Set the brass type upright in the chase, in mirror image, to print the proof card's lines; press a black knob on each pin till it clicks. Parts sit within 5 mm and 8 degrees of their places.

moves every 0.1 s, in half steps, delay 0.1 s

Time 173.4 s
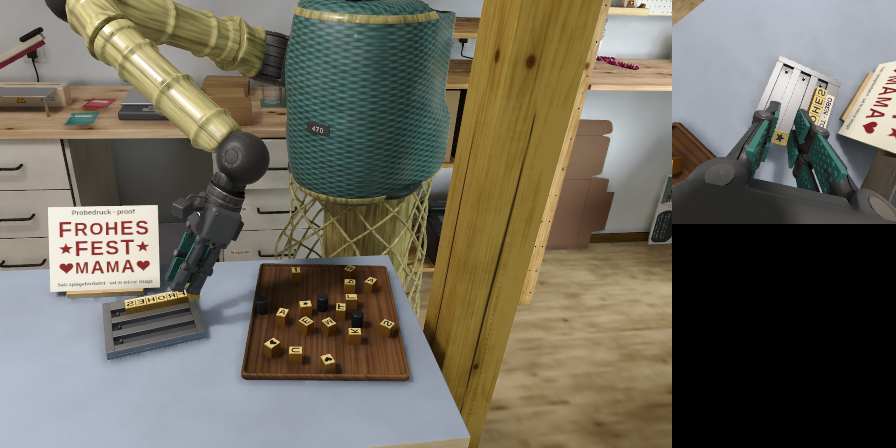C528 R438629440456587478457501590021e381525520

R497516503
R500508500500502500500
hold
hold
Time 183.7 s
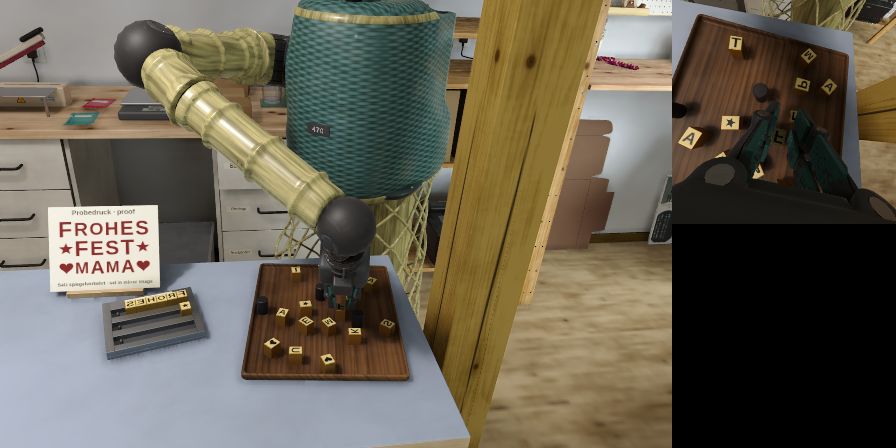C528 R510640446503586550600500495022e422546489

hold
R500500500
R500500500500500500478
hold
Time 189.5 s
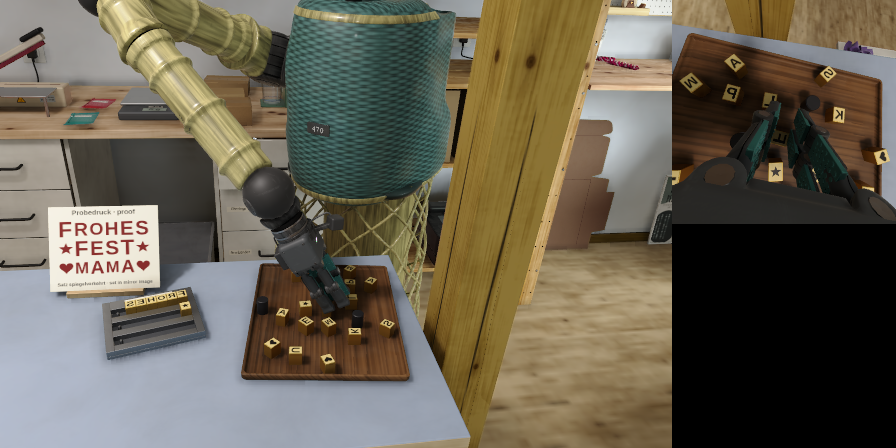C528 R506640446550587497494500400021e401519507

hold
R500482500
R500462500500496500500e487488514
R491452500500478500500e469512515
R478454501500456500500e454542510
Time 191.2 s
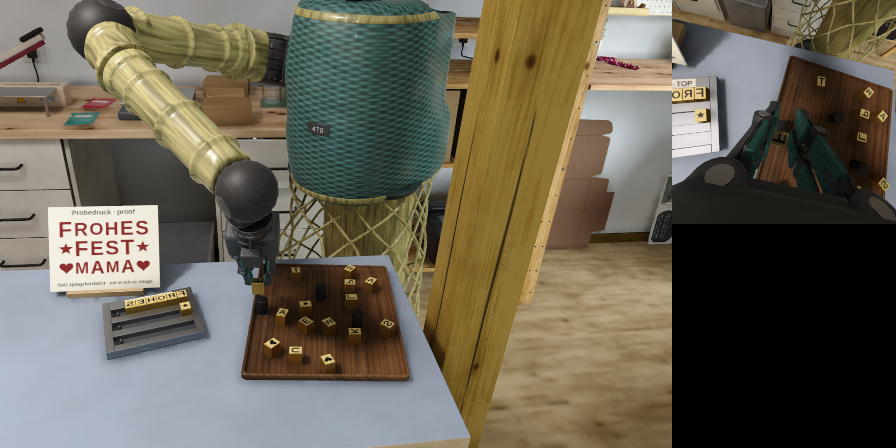C528 R469625444492587549598499518021e399537502

R441500494499418502500e506486501
R440500493499418502500e499478506
R440502491499418502500e491480511
R440502491499418502500e479480519
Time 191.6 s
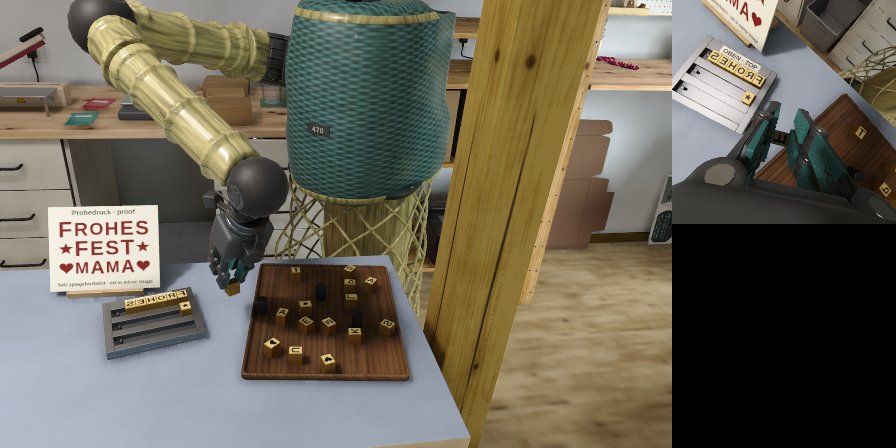C528 R456625442465587535571500571021e398534503

R440504493500418500500e472480525
R440504491500418500500e464478532
R440504491500418500500e454480541
R442506492500420500500e447484547
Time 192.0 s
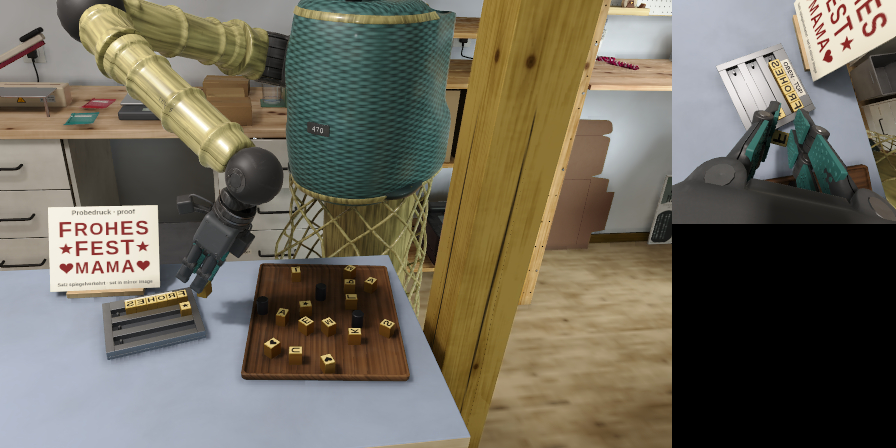C528 R443626440451587509517500599021e390530510

R444512493500420500500e442486553
R450516494498424499500e441492555
R469520497498448499500e457502538
R487520499500474500500e478508516
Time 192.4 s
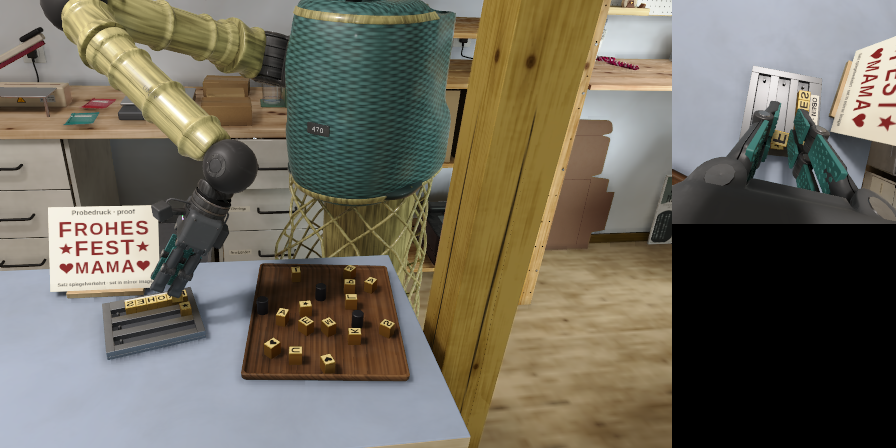C528 R433630439453587483466500594021e379528520

R496516498500488500500
R501508498500496500500
hold
hold
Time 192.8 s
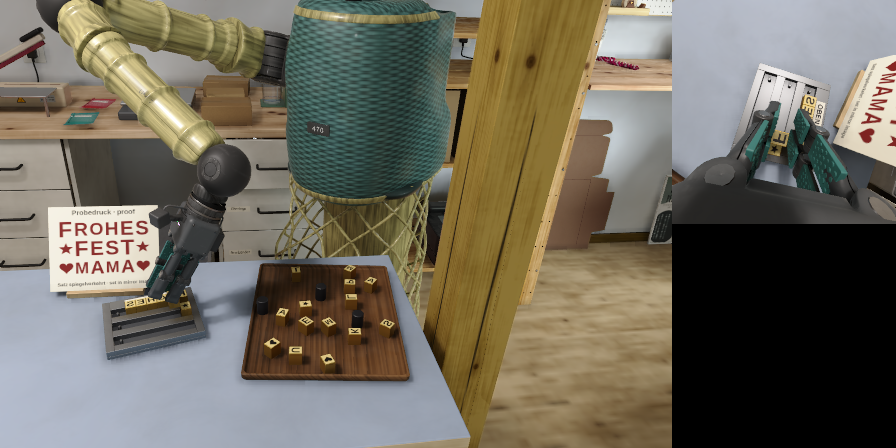C528 R432632439454587480461500592021e378529521

hold
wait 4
R500506500
R498514499
R500520500
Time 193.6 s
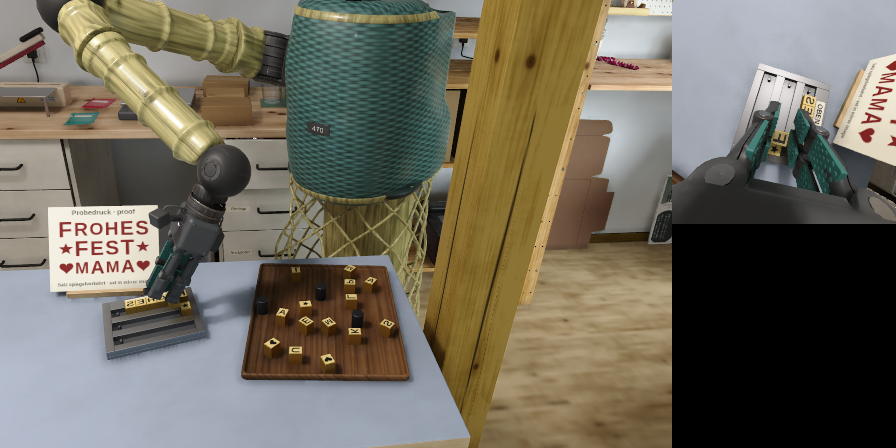C528 R432633439454587481461500592021e378530520

R503522499
R504520502e501516494
R504516502e500516496
R502514501
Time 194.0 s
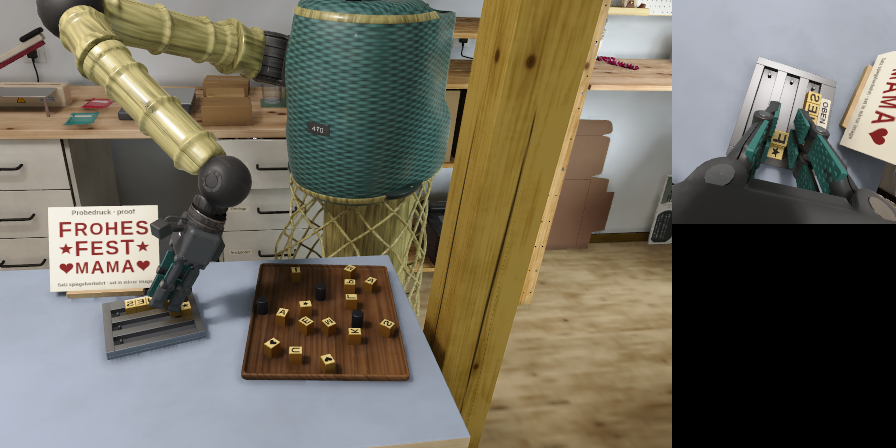C528 R432638439454587481461500592021e378533519

R502512501
R502506501
R502504501
hold
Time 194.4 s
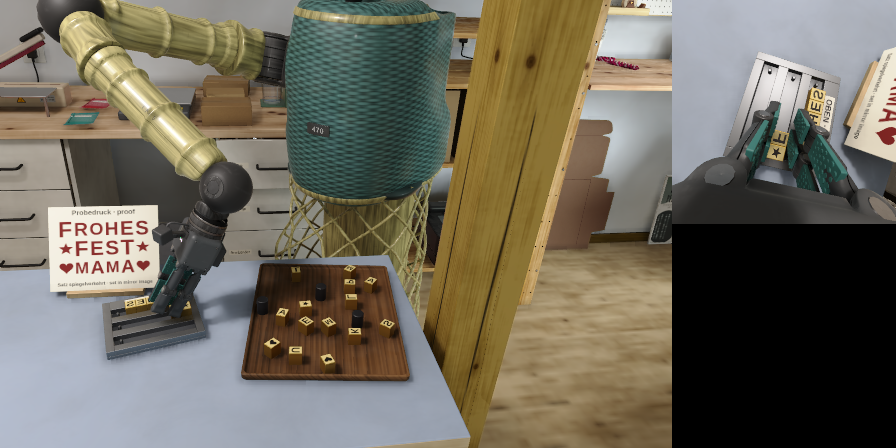C528 R433640439454586480461500592021e378533518

hold
R502502501500500500510
R502502501500500500505
hold
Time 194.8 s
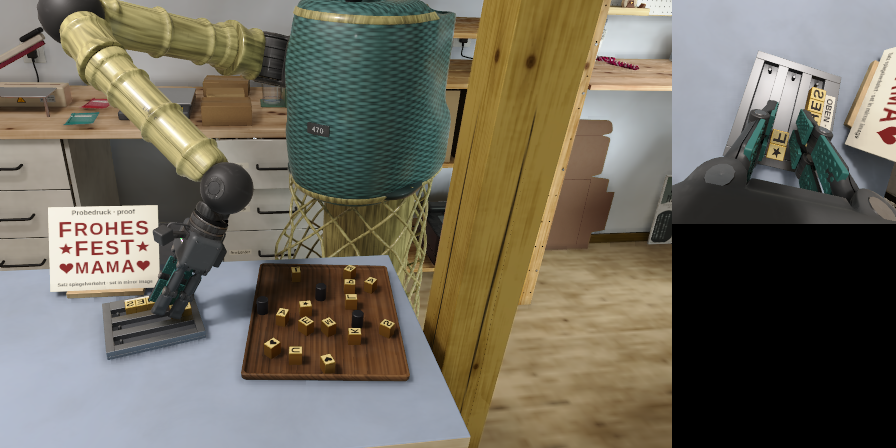C528 R433640439454586480461500592028e379533518

hold
R499490502
R500476500500504500500
R511464500500522500500e515486491
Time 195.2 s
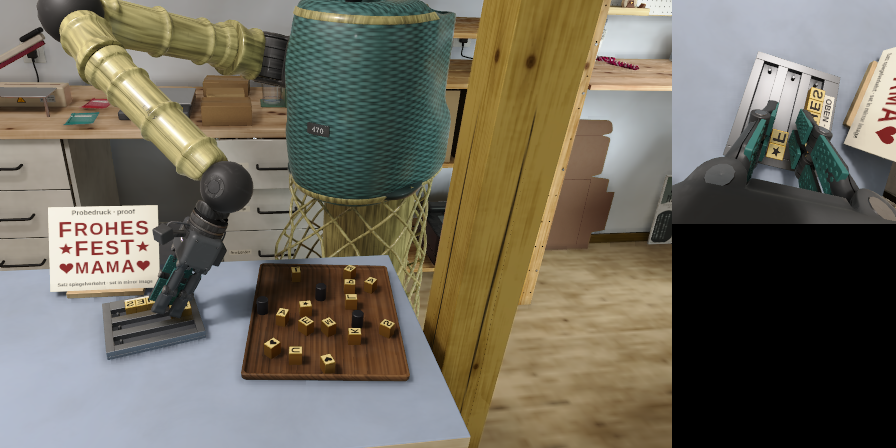C528 R433638439454586481462500593026e379532519

R529460499500550500500e535496470
R547466497502570501500e557504451
R558476497502578501500e564510445
R564480498500580500500e563516447
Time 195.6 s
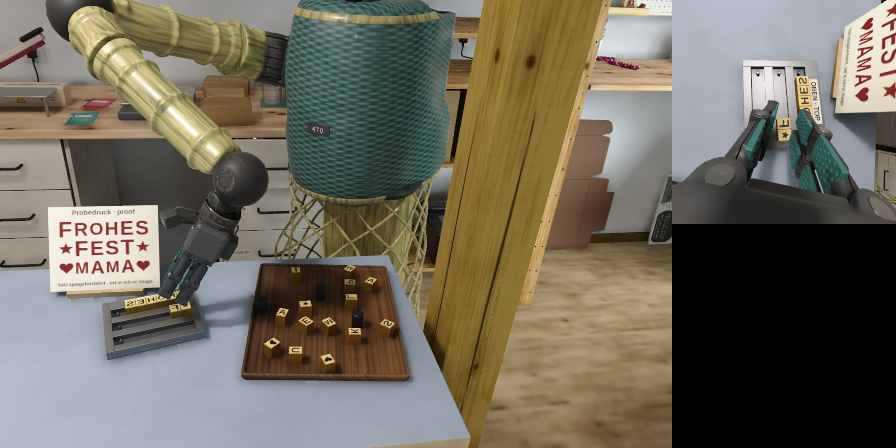C528 R443630439451587507515500599026e389532510

R564484498500580500500e558518453
R564488498500578500500e551522459
R566492498502578501500e555504465
R566494498502578501500e557490470
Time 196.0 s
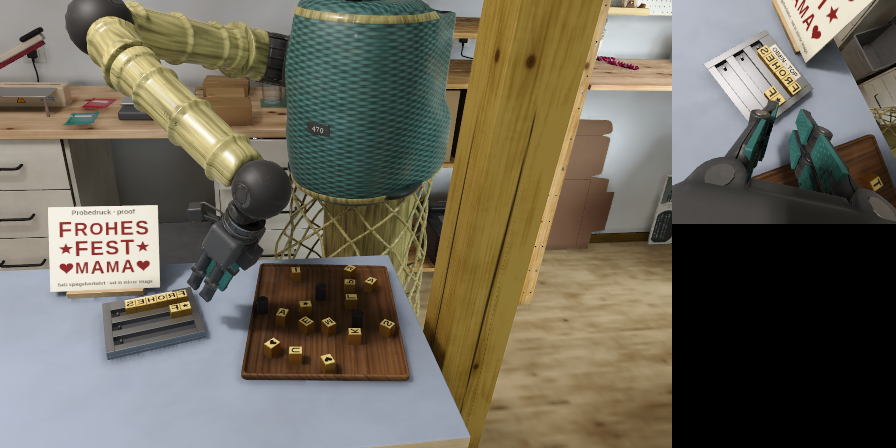C528 R456628438461587531563500578026e401535501

R567492497500578500500e543498477
R567494497498578499500e522512484
R564498498500578500500e511518490
R564500498501578498500e506516492
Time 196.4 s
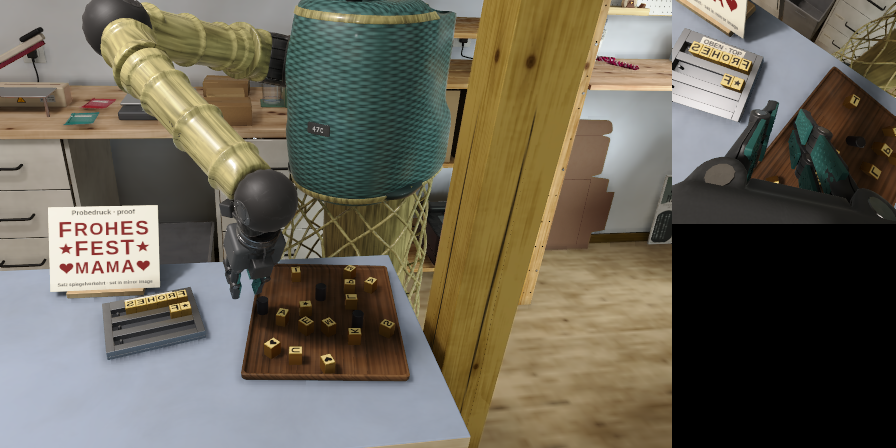C528 R470626437484586548595501530026e408536497

R567500497501578498500e496512498
R567500497498578499500e490506502
R565504496498578499500e484506506
R563506495498578499500e478504510
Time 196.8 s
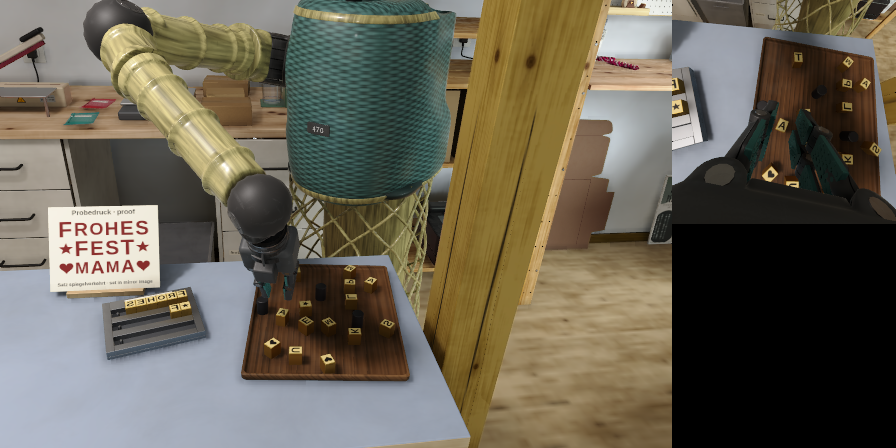C528 R485627436513587548596501472026e407538497

R563512495499578497500
R550516496499562497500
R525520498498536499500
R507518499498516499500
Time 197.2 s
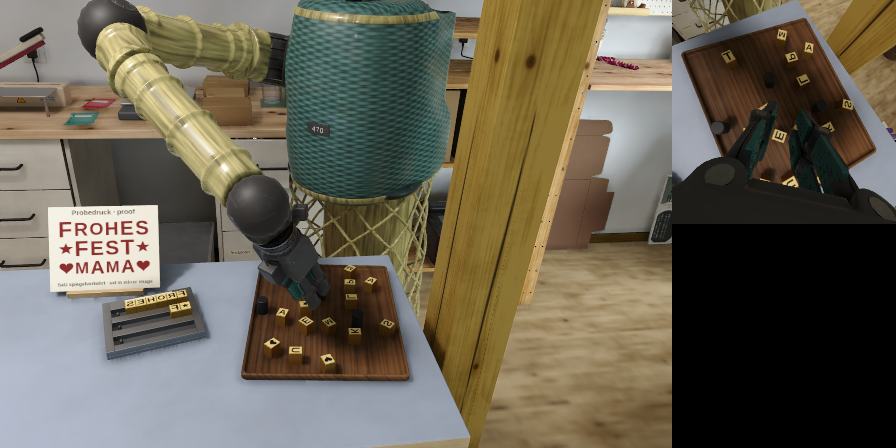C528 R495630435532587538575501434026e404537499

R500512500
R499506502
R502502501500500500500
hold
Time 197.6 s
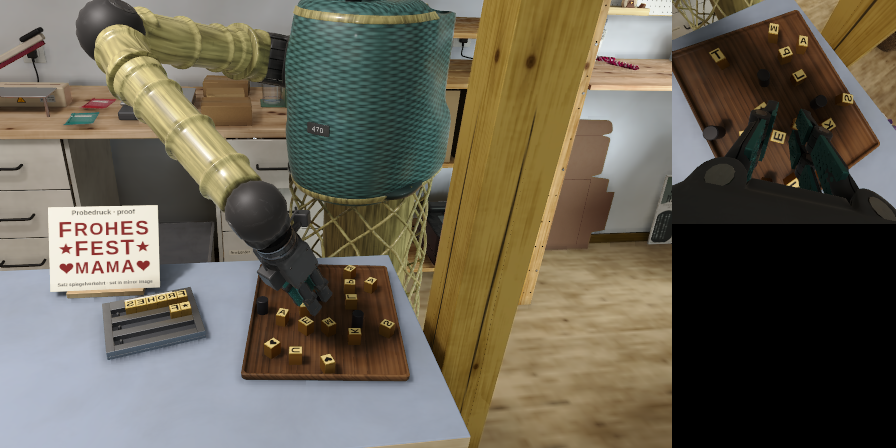C528 R496632435534587537573500432026e404538499

R500500500
hold
hold
hold
R501512498500502500500e496514498
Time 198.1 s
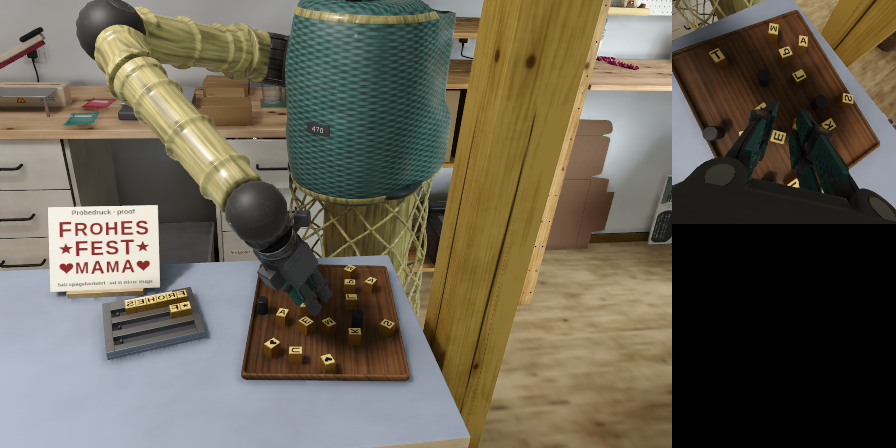C528 R495632435534587537574500432026e404538499

R499524497
R499530497
R500528500
R502522501
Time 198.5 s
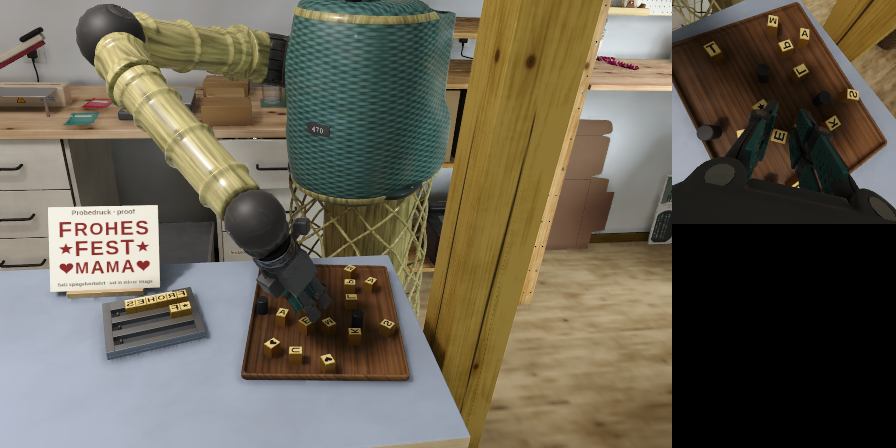C528 R495637435534586537573500432026e404541498

R500516500
R500510500
hold
hold
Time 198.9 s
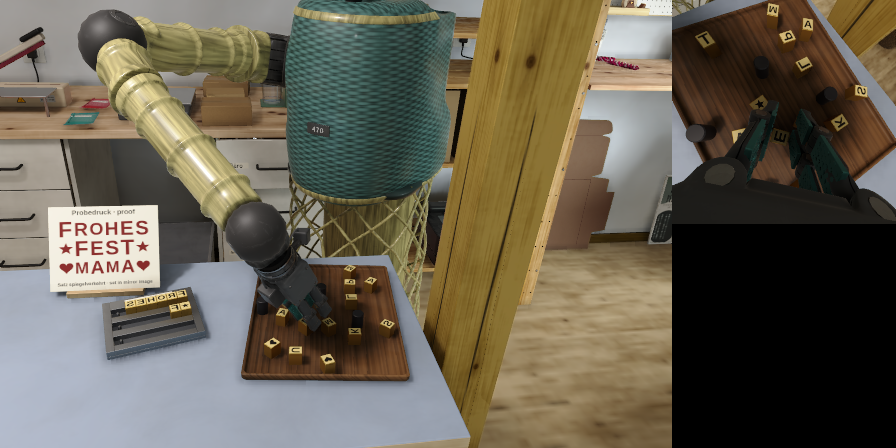C528 R495640435534587537573500432026e404542497

R499498502500502500474
hold
R500500500500500500500
hold
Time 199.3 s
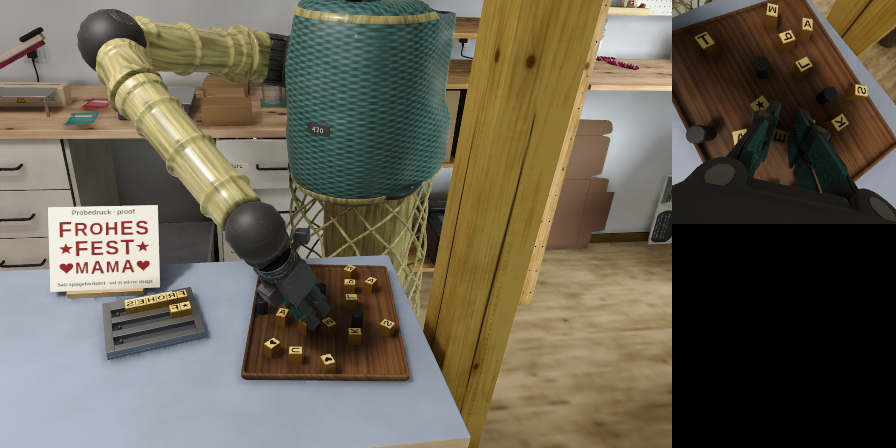C528 R495640435535587536572500431021e404542497

hold
hold
R500484500
R498468499500498500500e496488505
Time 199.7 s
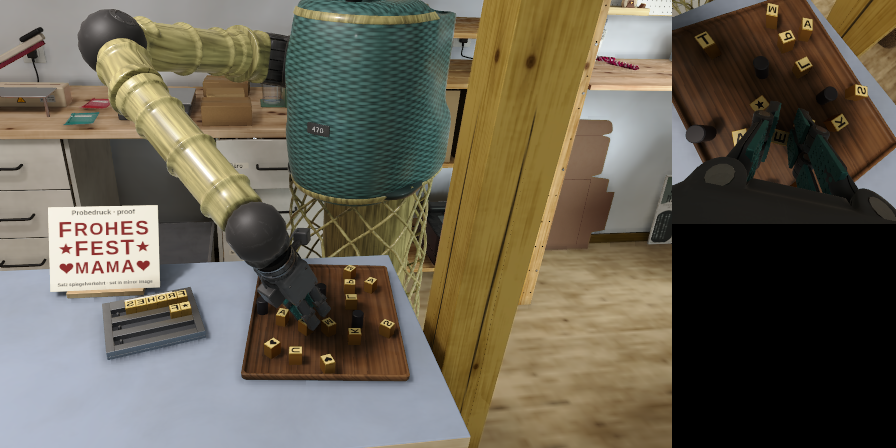C528 R495640435534587537573500431021e404542498

R491454500500482500500e500484504
R481450503500464500500e509484500
R463458504500446500500e513492495
R445472502500432500500e517496492
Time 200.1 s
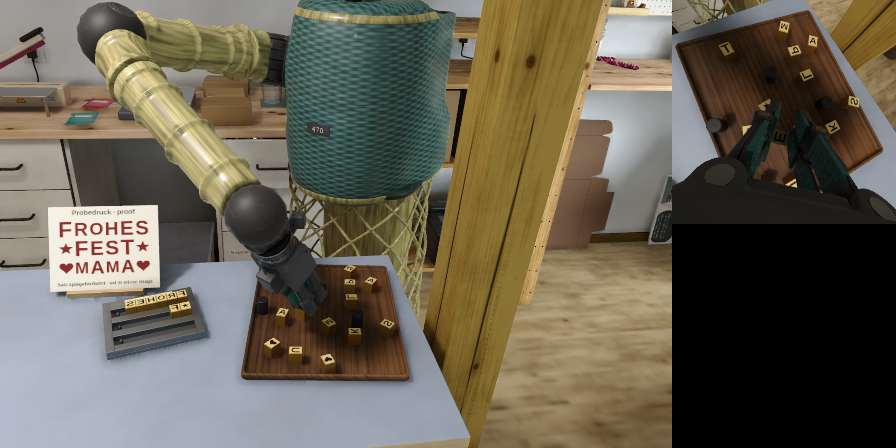C528 R491629435525587543587500451021e405539498

R436482502502426501500e516498494
R433486503501424503500e516494494
R435490504499422502500e512490497
R433492503499424502500e506486501
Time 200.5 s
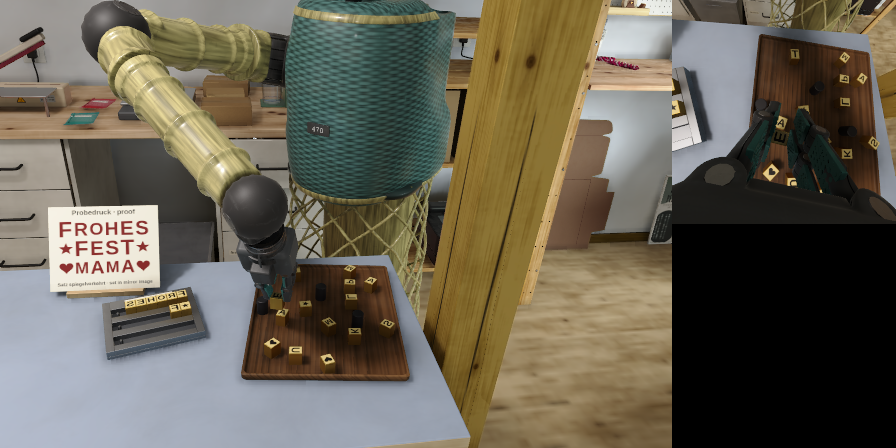C528 R478626436502587550600500497021e407538497

R431494503500424500500e501484503
R431496503500424500500e492480509
R432498501499422502500e485480513
R432498501499422502500e479478519
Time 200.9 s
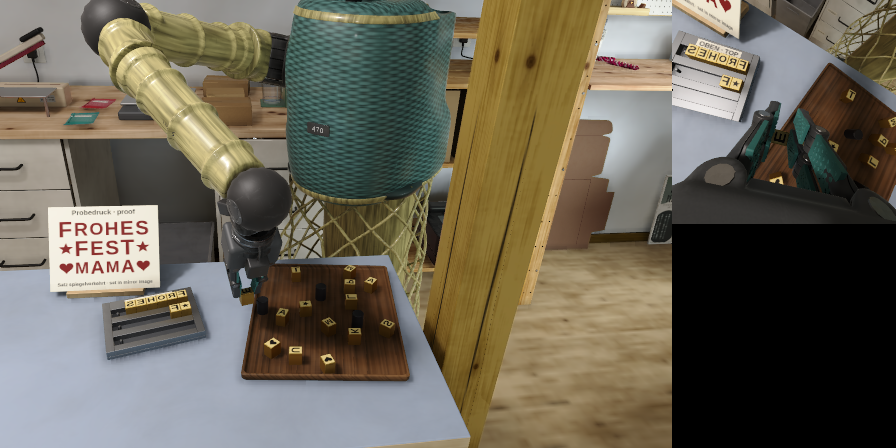C528 R463625437475587543586499551021e405534499

R432500501499424502500e470478524
R432500501499424502500e463474530
R434502502500424500500e456476535
R434504502500424500500e448476543
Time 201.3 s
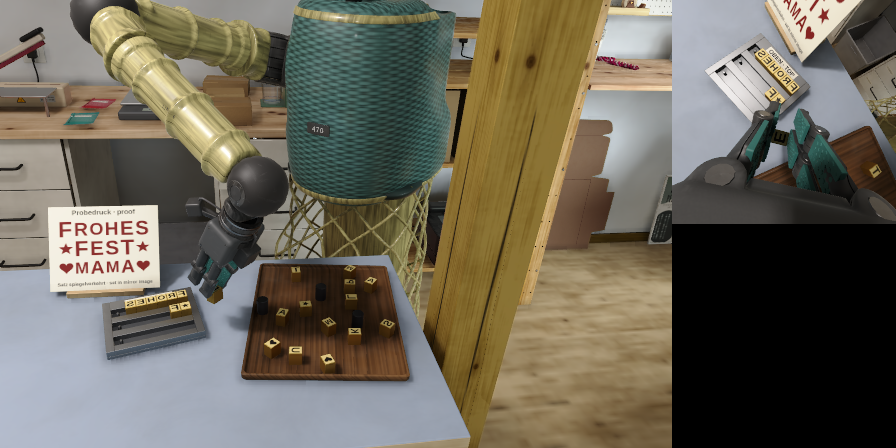C528 R449625437455587522544500590021e397529506

R434506502500426500500e443478549
R436506501500426500500e439482554
R439512499500428500500e436490557
R445516500500432500500e436496557
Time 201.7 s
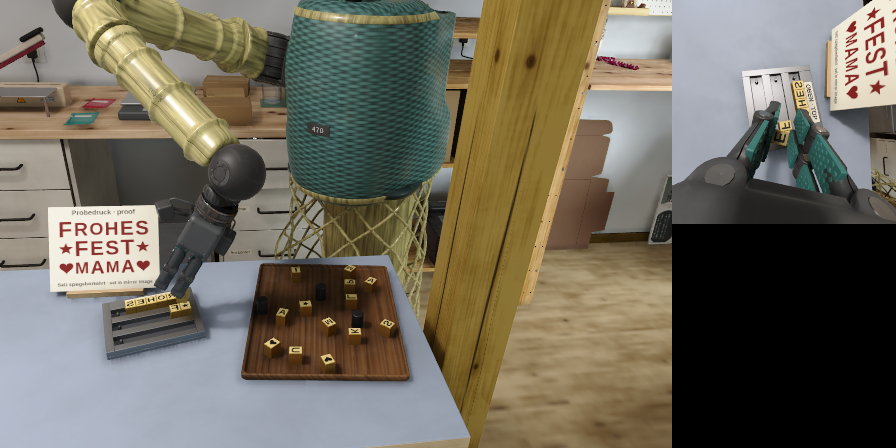C528 R434627437450587495489500599021e384525517

R466520503500454500500e457504538
R488520501500480500500e480508515
R500516500500494500500
R501506498500498500500
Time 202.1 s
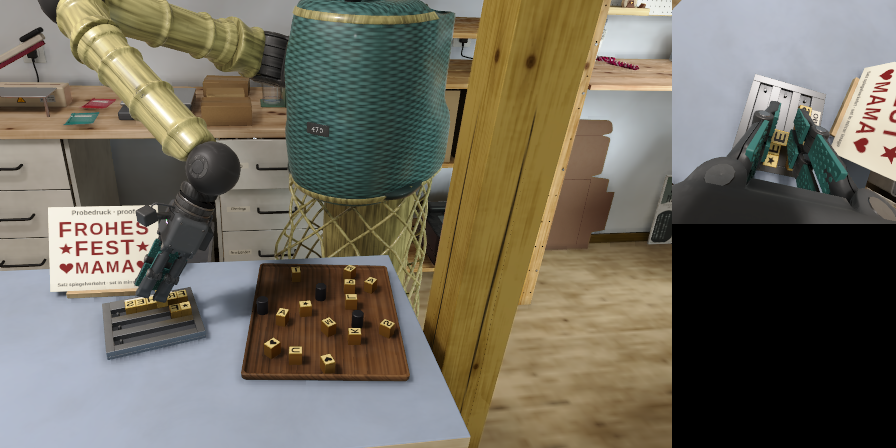C528 R428631437454587481462500592021e378526522

hold
hold
hold
R503500499
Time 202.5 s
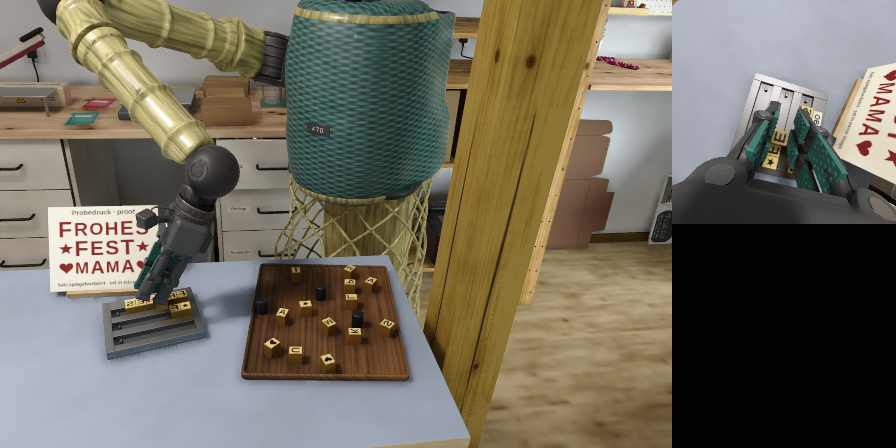C528 R428632437454587481461500592021e378526522

hold
hold
R502506501
R503512499
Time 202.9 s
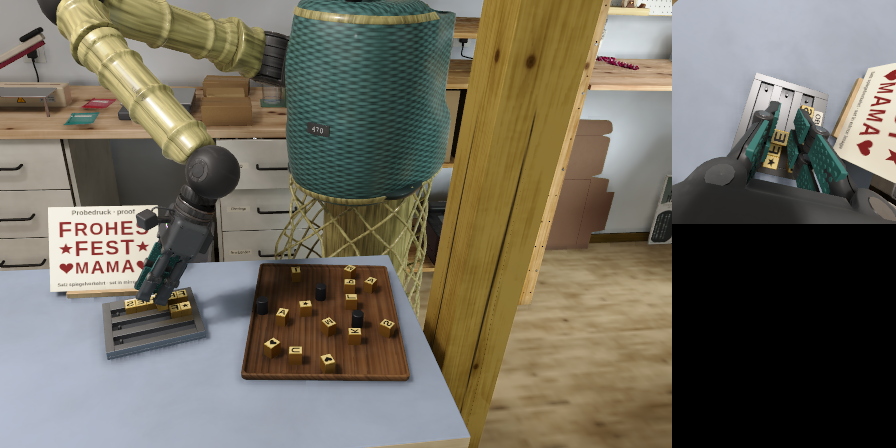C528 R428633437454587481461500592021e378527522

R503520499
R502522501
R504520502
R504518502e498516495
